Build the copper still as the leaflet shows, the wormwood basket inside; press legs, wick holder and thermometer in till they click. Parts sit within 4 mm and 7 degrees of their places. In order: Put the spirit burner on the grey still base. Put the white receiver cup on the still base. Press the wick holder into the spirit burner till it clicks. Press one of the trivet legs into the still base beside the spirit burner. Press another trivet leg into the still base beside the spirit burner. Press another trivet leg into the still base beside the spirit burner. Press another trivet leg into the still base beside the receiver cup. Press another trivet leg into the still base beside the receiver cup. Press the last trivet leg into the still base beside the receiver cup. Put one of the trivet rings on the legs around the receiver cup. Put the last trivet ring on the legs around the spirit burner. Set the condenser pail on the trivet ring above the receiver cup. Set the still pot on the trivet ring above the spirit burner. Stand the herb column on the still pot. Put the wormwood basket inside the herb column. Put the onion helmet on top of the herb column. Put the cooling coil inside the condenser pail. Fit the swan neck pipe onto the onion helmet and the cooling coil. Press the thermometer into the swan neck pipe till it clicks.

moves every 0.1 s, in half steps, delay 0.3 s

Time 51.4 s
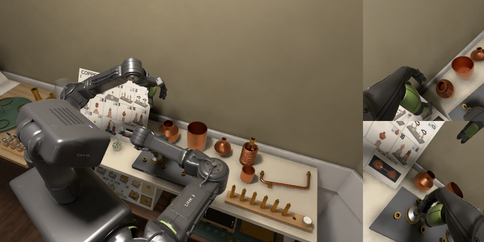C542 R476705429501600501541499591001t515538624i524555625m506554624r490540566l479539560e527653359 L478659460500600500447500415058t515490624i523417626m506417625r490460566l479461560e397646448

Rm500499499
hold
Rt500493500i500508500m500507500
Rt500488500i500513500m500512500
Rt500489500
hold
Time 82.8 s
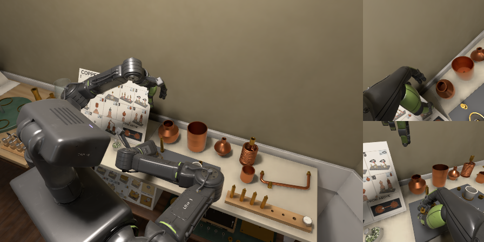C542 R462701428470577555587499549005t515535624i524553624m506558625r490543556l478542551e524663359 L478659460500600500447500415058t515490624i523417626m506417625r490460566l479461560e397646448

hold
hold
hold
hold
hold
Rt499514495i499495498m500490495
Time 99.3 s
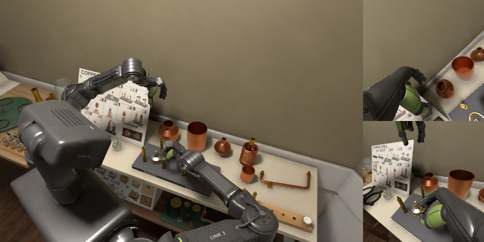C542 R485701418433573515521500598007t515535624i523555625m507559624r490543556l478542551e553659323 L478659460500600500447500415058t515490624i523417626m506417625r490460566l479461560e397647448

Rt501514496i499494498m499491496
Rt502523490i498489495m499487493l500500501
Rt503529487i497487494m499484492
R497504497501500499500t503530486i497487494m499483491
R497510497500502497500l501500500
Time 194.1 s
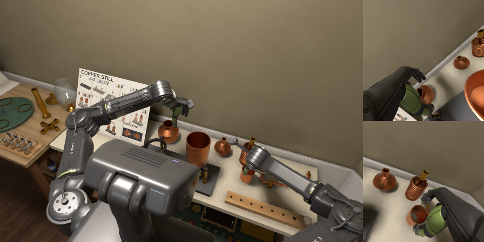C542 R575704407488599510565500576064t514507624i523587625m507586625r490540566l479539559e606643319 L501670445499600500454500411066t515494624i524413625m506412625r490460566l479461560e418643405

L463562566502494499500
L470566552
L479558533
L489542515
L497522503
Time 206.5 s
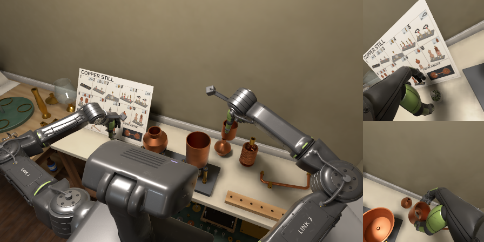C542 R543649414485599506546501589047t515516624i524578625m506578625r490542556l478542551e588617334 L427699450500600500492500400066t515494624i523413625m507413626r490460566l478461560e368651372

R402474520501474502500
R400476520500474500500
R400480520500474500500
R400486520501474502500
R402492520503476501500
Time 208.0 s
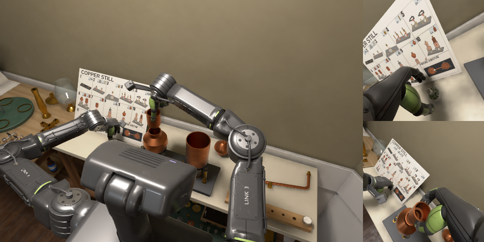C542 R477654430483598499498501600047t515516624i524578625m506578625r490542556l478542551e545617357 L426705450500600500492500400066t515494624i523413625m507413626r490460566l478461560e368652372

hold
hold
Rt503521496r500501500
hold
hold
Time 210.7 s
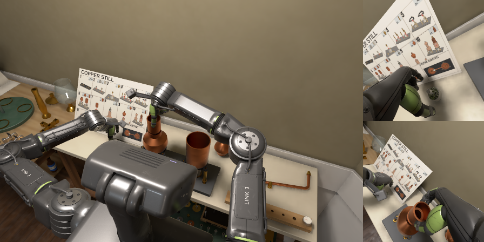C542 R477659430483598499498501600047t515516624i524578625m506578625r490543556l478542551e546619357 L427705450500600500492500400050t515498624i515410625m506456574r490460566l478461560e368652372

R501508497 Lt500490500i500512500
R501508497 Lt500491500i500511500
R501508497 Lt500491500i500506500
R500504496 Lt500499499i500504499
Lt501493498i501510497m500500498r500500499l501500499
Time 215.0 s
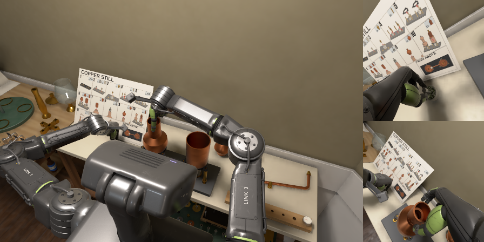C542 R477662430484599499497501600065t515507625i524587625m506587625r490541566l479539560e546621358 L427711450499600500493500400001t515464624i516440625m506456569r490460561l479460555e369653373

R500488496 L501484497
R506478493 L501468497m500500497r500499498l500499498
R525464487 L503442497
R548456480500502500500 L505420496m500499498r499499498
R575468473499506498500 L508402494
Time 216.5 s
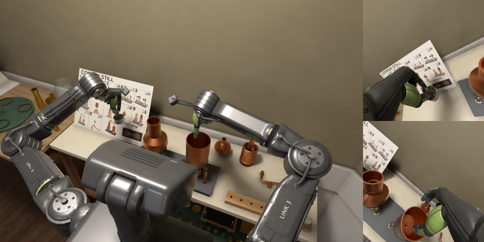C542 R521657415491600501523501597065t515507625i524587625m506587625r490541566l479539560e578614341 L439659445499600500484500401002t515464624i516440625m507455563r490458556l478458551e376645382

R597512463498520494500 L584444463500524500500e553468534
R597514463498520494500e541506448 L588452461500524500500e554468531
R598518465500520494500 L587460459500522500500
R595524467500518494500 L576480464500516500500
R588532467498514494500 L562500472
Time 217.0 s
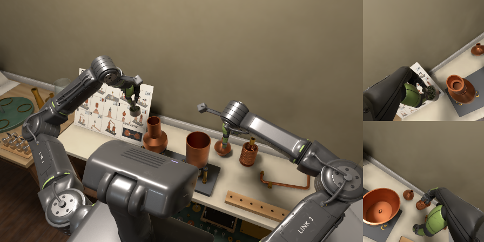C542 R549660405496600500542502591065t515507625i524587625m506587625r490541566l479539560e592616328 L460642436499600500462500408002t515464624i516440625m507455563r490458556l478458551e390638393

R575542473498508496500 L539518484
R558548478 L516524491
R531542487 L503518497
R510528494 L499510498
R501512497
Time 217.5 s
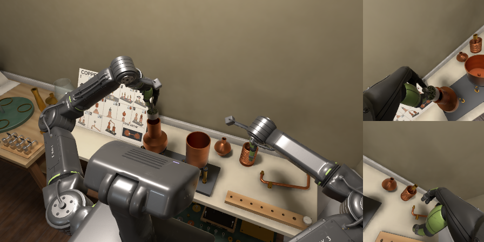C542 R572670397500600499553501585065t515507625i524587625m506587625r490541566l479539560e602621314 L477641429498600500453500412002t515464624i516440625m507455563r490458556l478458551e401634398

R499502498
Lt503489497r499499500
L498498496
hold
hold
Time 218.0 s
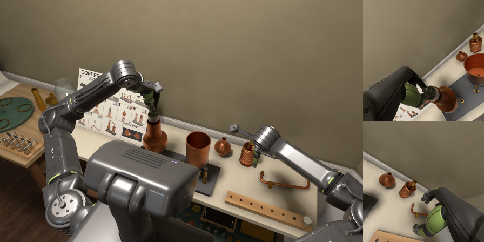C542 R575675396501600499553500585065t515507625i524587625m506587625r490541566l479539560e605625311 L477644429499600500453500412002t515464624i516440625m507455563r490458556l478458551e401636398

hold
hold
L499498498
R497498499 L497498499
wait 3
R499498498 L499500498
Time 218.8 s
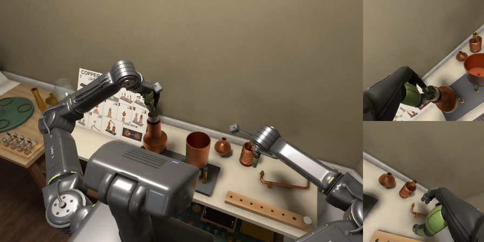C542 R575675396501600499553500585065t515507625i524587625m506587625r490541566l479539560e605625312 L477644429499600500453500412002t516464624i516440625m507455563r490457556l478458551e401636398

L499502498
L497504499
L497506499
L497506499
L499508498
L499508498
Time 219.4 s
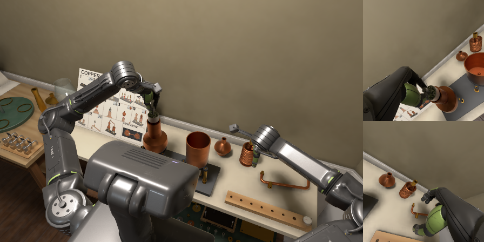C542 R575675397501600499553500585065t515507625i524587625m506587625r490541566l479539560e605625312 L476645430499600500453500412002t516464624i516440625m507455563r490457556l478458551e400637398

L499510498502500499500
L499508498
L498508496
L498508496
L498510496502500499500
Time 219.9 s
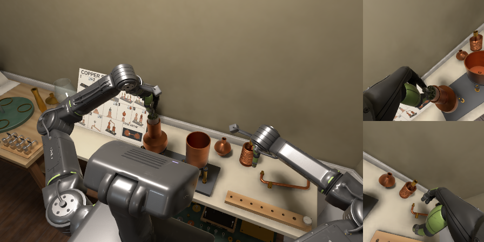C542 R575675397501600499553500585065t515507625i524587625m506587625r490541566l479539560e605625312 L476647430499600501453500412002t516464624i516440625m507455563r490457556l478458551e399638398

L499508498
L499508498
L501508497
L500508496
L498508496
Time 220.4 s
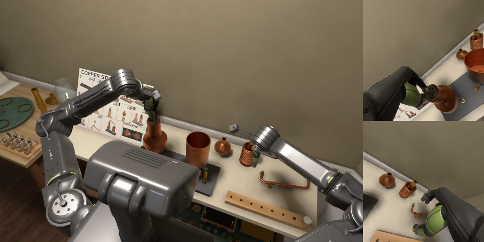C542 R575675397501600499553500585065t515507625i524587625m506587625r490541566l479539560e605625312 L476650430499600502453501412002t516464624i516440625m507455563r490457556l478458551e398640397

L499508498
L499508498
L499508498
L499510498
L499510498
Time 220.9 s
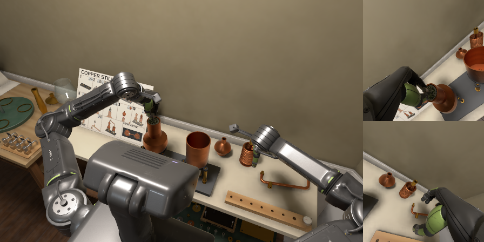C542 R575675397501600499553500585065t515507625i524587625m506587625r490541566l479539560e605625312 L476654430499600502453501412002t516464624i516440625m507455563r490457556l478458551e397641397

L498508496
L500508496
L501508497
L499506498
L499502498
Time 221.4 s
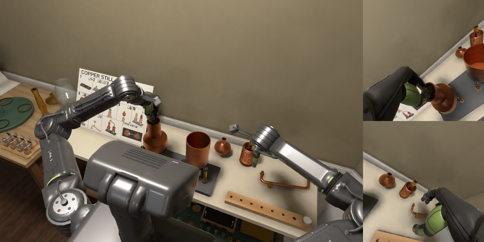C542 R575675397501600499553500585065t515507625i524587625m506587625r490541566l479539560e605625312 L476657430499600502453501412002t516464624i516440625m507455563r490457556l478458551e396643397

L499502498
Lt501490497
L499498498
hold
hold
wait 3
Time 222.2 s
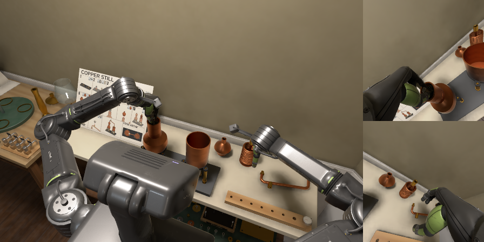C542 R575675397501600499553500585065t515507625i524587625m506587625r490541566l479539560e605625312 L476658430499600502453501412002t515465624i516440625m507455563r490457556l478458551e396643397

Lt501492497i501509497
Lt500497499i500503499
Lt500501500i500499500
Lt500503500i500497500
Lt500505500i500495500
Lt500507500i500494500m500500503r500501504l500500502
Lt500505500i500497500m500502506l501502505
Lt500502500m500501504r501503504l500501503
L499496498m500501506r500501505l501502505
L499484498i499500500m500500505r500501505
L498468496m499500505r500499503
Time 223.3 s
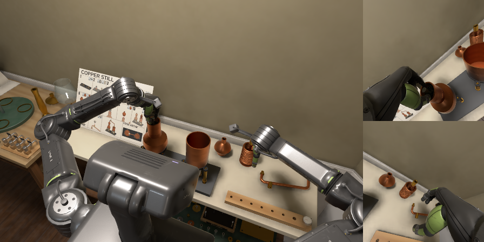C542 R575675397501600499553500585065t515507625i524587625m506587625r490541566l479539560e605625312 L476658430499600502453501412011t515471624i516434625m507455566r490458559l478459553e396643397

L500462496r500500502l500500502
L501464497
L499474498m500500501
hold
hold
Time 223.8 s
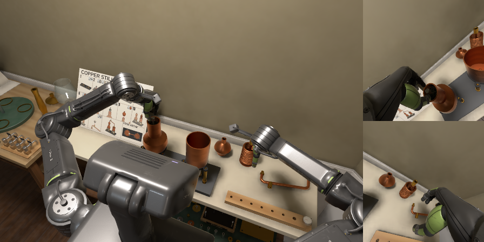C542 R575675397501600499553500585065t515507625i524587625m506587625r490541566l479539560e605625312 L476652430500600502453501412012t515472624i515434625m506456574r490460565l479461559e398640398

hold
Lt500501500i500499500
Lt500508501i500490502m500498507
Lt499522502i502477502m499489531
Lt500533500i505469500m498460547
Lt500530498i508473497m499447539
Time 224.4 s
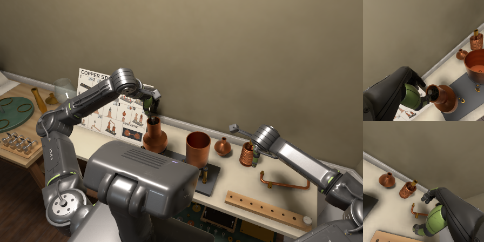C542 R575675397501600499553500585065t515507625i524587625m506587625r490541566l479539560e605625312 L476650430499600502453501412012t515472624i515433625m506457574r490460566l478461559e398640398

Lt501519496m501455517
Lt500508498i504494498m502473503
hold
hold
R501486497 L513500499t500493501i500503500m500505500
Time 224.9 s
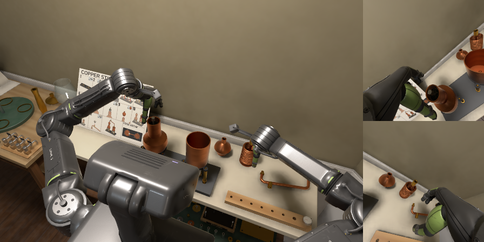C542 R575675397501600499553500585065t515507625i524587625m506587625r490541566l479539560e605625312 L476650430499600502453501412093t515510624i522397625m505406625r490460566l478461559e398640398

R503470497 L528502504t500489501i500510500m500511500
R512448493 L551508509502498504500t500486501m500511500
R522432486 L574512510502496506500t500488500i500506498m500511500
R542438480 L590512512502496506500t500488500i500508499m500512500
R555456475 L599514515503496507500t500487500i500511500m500512500
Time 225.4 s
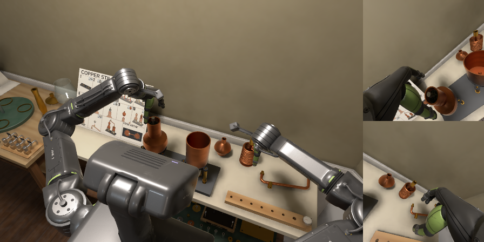C542 R575672397501600499553500585065t515507625i524587625m506587625r490541566l479539560e605624311 L478650430499600502453501412088t515505624i523403627m506400626r490460566l478461559e401639399

R543478480 L602514516505496507500t500488500i500513500m500512500
R523496488 L602516516504496505500t500490500i500512500m500512500e599486508
R507502495 L598518517502496506500t500501500i500501500m500501500
L597520518504496505500t500496499i500502500m500503499r500500499l500500499
L597524518504496505500t500497500i500505500m500505500r500500501l501500500
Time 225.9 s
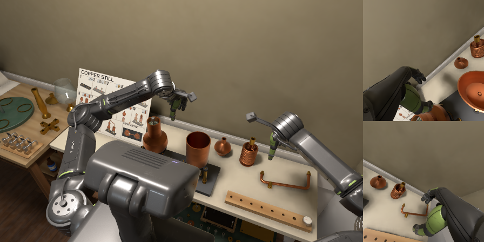C542 R585660392500600499553500585065t515507625i524587625m506587625r490541566l479539560e607623304 L502654435493600504456500410051t515485625i523419625m506419626r490460566l478461559e424637405

L594532517505496507500i500505500m500505500r500500501
L591540516505496507500t500501500i500501500m501500500
L586548514504496505500t500495499i500502499m500502499r500500499
L575558514t500498500i500502500m500501500r500500499e585514469
L564568512503500501500t500497500i500502500m500502500e571512468
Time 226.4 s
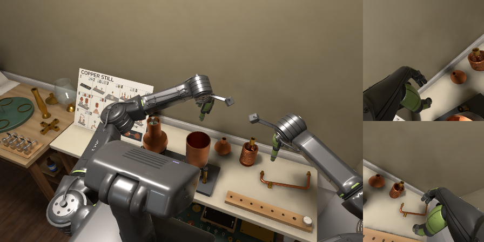C542 R586660392500600499553500585065t515507625i524587625m506587625r490541566l479539560e607623303 L532662440486599506460499408036t515479624i523428625m506428625r490460566l479461559e458636401

L548576510t500494499i500504500m500504499r500500498l500500498e558524473
R497498497 L535582507t500501500i501500500m500501500r500500501l499500500e545538479
L522582506i500499500m500499500r500500501l500500501
L510574502t500503501m500498501
L502554499
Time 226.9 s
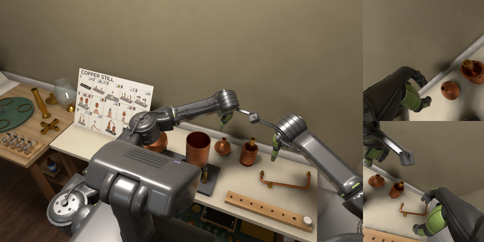C542 R586660392500600499553500585065t515507625i524587625m506587625r490541566l479539560e607623303 L550680443483598507461500408028t515474624i524431625m506431625r490460565l479461558e476641394

L499532498
L497512499
hold
hold
hold
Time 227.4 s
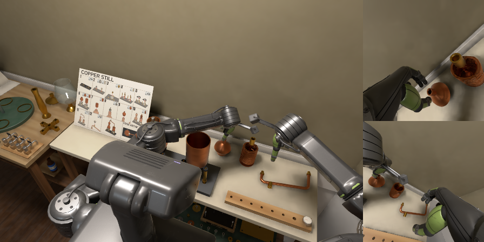C542 R586660392500600499553500585065t515507625i524587625m506587625r490541566l479539560e607623303 L553695444483598507461500408033t515477625i523430625m507429625r490460566l479461560e478648393

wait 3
R496498500 L495498498
L493498499
R496496500
hold
hold
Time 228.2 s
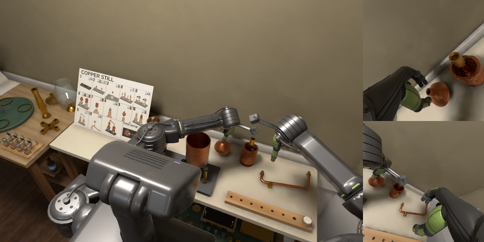C542 R586660392500600499553500585065t515507625i524587625m506587625r490541566l479539560e607623303 L553695444483598507461500408033t515477625i523430625m507429625r490460566l479461560e477649393

L497508497498498501500
L497522497
L497528499
L496526500
L496514500
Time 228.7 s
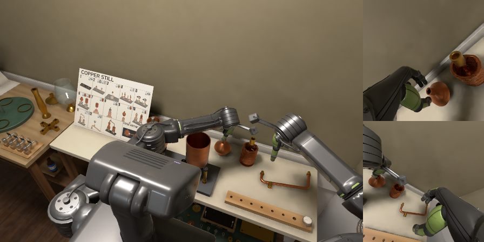C542 R586660392500600499553500585065t515507625i524587625m506587625r490541566l479539560e607623303 L553696444483598507462500408033t515477625i523430625m507429625r490460566l479461560e477649393

hold
hold
Lt500494500i500504500m500505500
L497498497
Lt500494500i500504500m500506500
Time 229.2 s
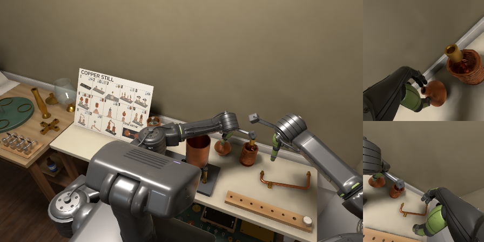C542 R586660392500600499553500585065t515507625i524587625m506587625r490541566l479539560e607623303 L552702444483598506462499407033t515477625i523430625m507429625r490460566l479461560e478652393

Lt500495500i500504500m500506500
Lt500496500i500504500m500506500
Lt500500499i500505500m500506500
Li500505500m500501499
Lt500495499i500501500m500502499
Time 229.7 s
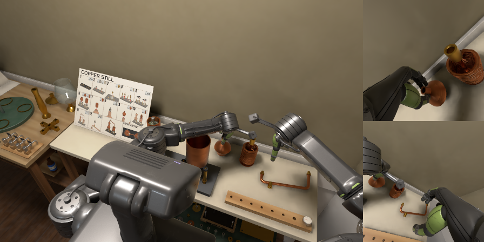C542 R586660392500600499553500585065t515507625i524587625m506587625r490541566l479539560e607623303 L553702444483598506462499407018t515470625i524436625m507437626r490460566l479461560e478652393

Lt501488498i500501499m500504498r500500498l500500498
Lt501486497i499502499m499505498r500500497
Lt501489497i499504498m499506497r500500497l501500497
Lt500490497r500500497
L497498499r500500497l501499497
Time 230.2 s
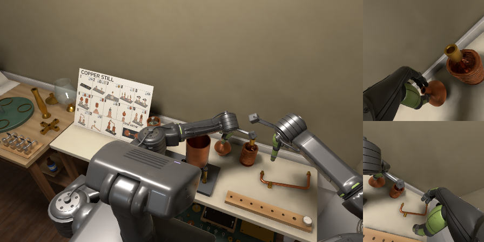C542 R586660392500600499553500585065t515507625i524587625m506587625r490541566l479539560e607623303 L553702444483598506462499407016t516468624i524437625m507438626r490460565l479461559e478652393

Lm500506498r500500497
hold
Lr500500497l500500498
hold
hold
Lr500499498l500499498
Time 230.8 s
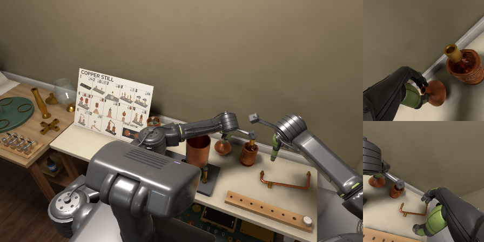C542 R586660392500600499553500585065t515507625i524587625m506587625r490541566l479539560e607623303 L553702444483598506462499407015t515468624i524438625m506439626r490460560l479460554e478652393

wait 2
L497484497r499499499l500499499
L497468497
L493442499
L488418496r500498500
L481402495t500489497i499505499m500507497e487446505
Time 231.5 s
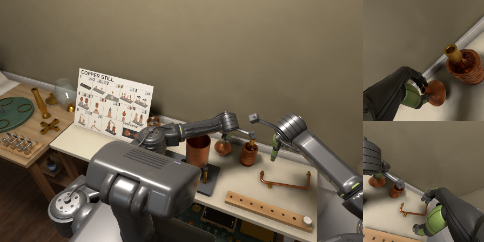C542 R586660392500600499553500585065t515507625i524587625m506587625r490541566l479539560e607623303 L553700444483598506462499407015t515468624i524437625m506438626r490459556l478458551e478651393

L474396494t500487496i499506499m500508497
L462396492t500486496m500509497
R496500500t500505500i500494500m500494500 L454402489i499506498
R494504511500496500500t500511500i500488500m500488500 L445406488
R493510525500490500500t500511500i500488500m500488500 L438410487e449456513
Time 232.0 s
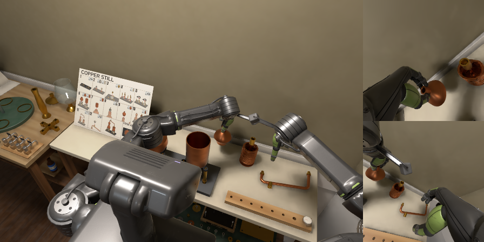C542 R586660392500600499553500585065t515507625i524587625m506587625r490541566l479539560e607623303 L549680444483598507462500407015t515468624i523438625m506439626r490457556l478458551e474640395

R489520546500482500500t500510500i500493500m500493500 L431416486e444456512
R485530567500476500500t500503500i500495500m500495500 L427420485e444462511
R484538585500470500500t500503500 L421428483e439468510
R484542591502468499500m500499500 L415434484e432472509
R482544592502468499500t500507499i499496499m500497499r500500498l500501499 L412436483
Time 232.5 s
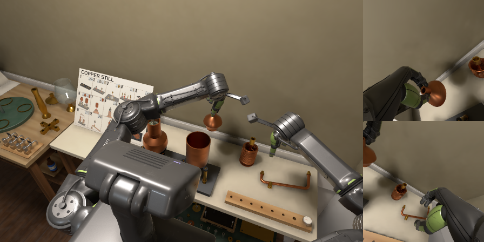C542 R585664399500600499544501590039t515519625i524574625m506574625r490541566l479539560e605624310 L533654440483598507462500407014t515468624i523438625m506439626r490457556l478458551e457626400

R481544588502470499500t500502500i500498500m500499500r500500499l500501500 L410440481
R483544579502482499500i500501500r500499500 L409444480
R487540566r500500501 L407446480e422468489
R492530542i500501500l500499500 L405450479e413458480
R495520519 L404454478e415466477
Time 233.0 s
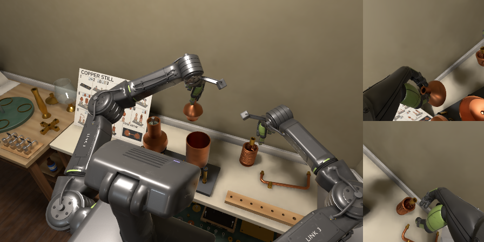C542 R581675421501600498520501598030t515524624i523569625m506570625r490541565l478539559e600630325 L513639437483598507462500407014t515468624i523438625m506439626r490457556l478458551e441621401

R498508505 L408466478e418478476
L416484481498500501500e423488476
L433508485e435508486
L452528490e450522495
L474536494e468524501
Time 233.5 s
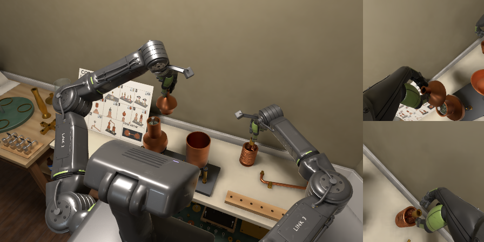C542 R580683432501600499517501598033t515523625i524571625m506571625r490540566l478539560e595634334 L485627431483598507462500407014t515468624i523438625m506439626r490457556l478458551e413613395

L490528496e486516502
L498518496
L500508496
L501500497
hold
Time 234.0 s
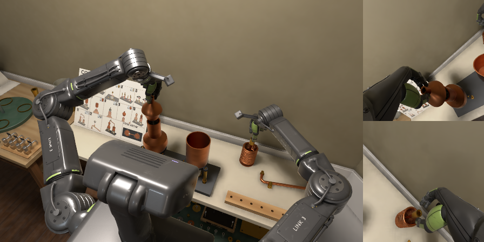C542 R580683432501600499518501598033t515523625i524571625m506571625r490540566l478539560e594634334 L476634430483598506462499407014t515468624i523438625m506439626r490457556l478458551e405617394

hold
hold
hold
hold
L500496496
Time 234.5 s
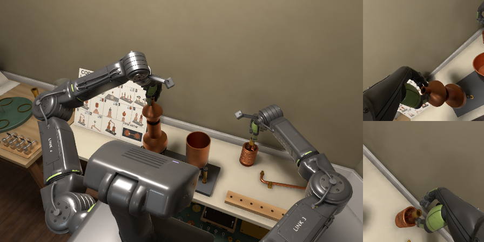C542 R580683432501600499518500598033t515523625i524571625m506571625r490540566l478539560e595634334 L476635430483598506462499407014t515468624i523438625m506439626r490457556l478458551e405618395

R501498497 L502498495
R503498497
hold
L501496497
R498496496
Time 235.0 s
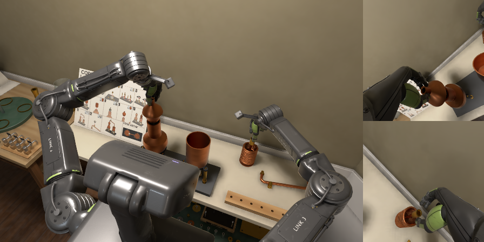C542 R580683432501600499518500598033t515523625i524571625m506571625r490540566l478539560e595634334 L476635430483598506462499407014t515468624i523438625m506439626r490457556l478458551e405618395

hold
L498500496
L498504496
L499508498
L499508498
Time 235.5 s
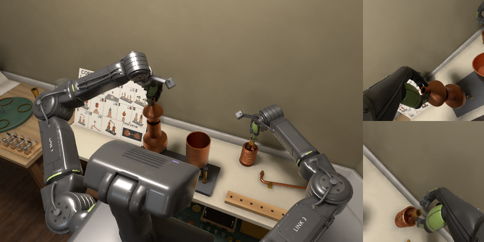C542 R580682432501600499518500598033t515523625i524571625m506571625r490540566l478539560e595634334 L477635429483598506462499407014t515468624i523438625m506439626r490457556l478458551e405618395

L498508496502500499500
L500508494
L500508496502500499500
L500506496
L500506496t499486496m500509496
